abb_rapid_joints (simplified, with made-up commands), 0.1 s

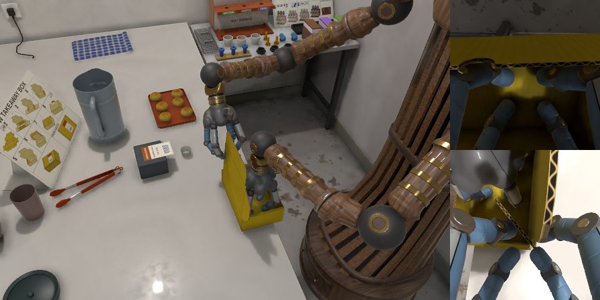R joints 48 47 -70 97 76 -90 75, 681 -111 908, -3 56 -82, 80 -49 -36, 30, tips 0 -27 174, 23 3 172, 0 23 172, -22 0 172. L joints 30 55 -95 98 52 -92 26, 608 21 768, 4 4 -100, -73 69 -1, 46, tips 0 32 175, 31 0 174, 0 -33 176, -38 0 178. Torso joints 347. Base. Camera 919 798 1836, -18 -70 -69, -97 25 0
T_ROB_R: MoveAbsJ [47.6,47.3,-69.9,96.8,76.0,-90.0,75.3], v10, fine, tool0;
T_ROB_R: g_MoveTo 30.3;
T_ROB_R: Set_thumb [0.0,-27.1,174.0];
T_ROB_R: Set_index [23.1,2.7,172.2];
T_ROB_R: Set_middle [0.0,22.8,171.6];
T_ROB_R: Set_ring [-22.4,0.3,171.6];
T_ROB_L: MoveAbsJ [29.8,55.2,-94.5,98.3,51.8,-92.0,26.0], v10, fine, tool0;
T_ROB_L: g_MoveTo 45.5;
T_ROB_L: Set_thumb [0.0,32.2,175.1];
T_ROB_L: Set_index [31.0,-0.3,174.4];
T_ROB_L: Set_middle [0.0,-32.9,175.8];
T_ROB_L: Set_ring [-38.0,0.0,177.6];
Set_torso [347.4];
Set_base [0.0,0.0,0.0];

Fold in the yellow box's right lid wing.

T_ROB_R: MoveAbsJ [46.5,47.7,-69.7,96.7,75.7,-89.9,76.2], v60, fine, tool0;
T_ROB_R: g_MoveTo 0.0;
T_ROB_R: Set_thumb [0.0,-11.1,165.0];
T_ROB_R: Set_index [1.1,-0.3,159.2];
T_ROB_R: Set_middle [0.0,1.8,159.6];
T_ROB_R: Set_ring [-1.4,0.3,159.6];
T_ROB_L: MoveAbsJ [30.3,54.6,-95.6,97.9,50.4,-90.7,25.9], v60, fine, tool0;
T_ROB_L: g_MoveTo 59.6;
T_ROB_L: Set_thumb [0.0,40.0,179.0];
T_ROB_L: Set_index [39.0,0.2,178.1];
T_ROB_L: Set_middle [-0.1,-39.3,178.6];
T_ROB_L: Set_ring [-39.3,-0.1,178.1];
Set_torso [346.2];
